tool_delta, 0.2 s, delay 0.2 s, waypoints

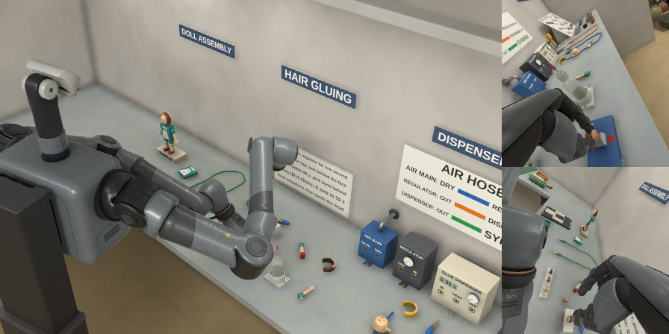R 22 1100 1450, -1 100 -1, -42 0 91, 11, tips 17 27 124, 25 65 125, 6 44 75, -13 40 66. L -37 1286 1358, 1 100 -1, -92 1 39, 0, tips 16 -35 123, 24 -55 125, 6 -45 65, -13 -42 58. Camera 1334, 0 58 82, 100 1 0

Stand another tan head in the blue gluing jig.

R500500500500500500501t500500500i500500500m500500500r500500500 L500500508500500500501t501494498i499506498m500500500r500501501
